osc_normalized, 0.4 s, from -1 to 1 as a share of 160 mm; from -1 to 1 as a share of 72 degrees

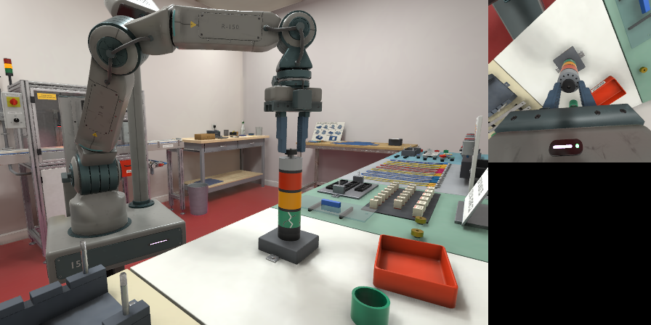R 509 322 232, 0 0 -100, 26 96 0, 35. Camera 903 -82 286, -80 57 -16, 58 81 -1

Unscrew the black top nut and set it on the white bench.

[-0.002, 0.002, -0.004, -0.003, -0.005, -0.651, 0.37]
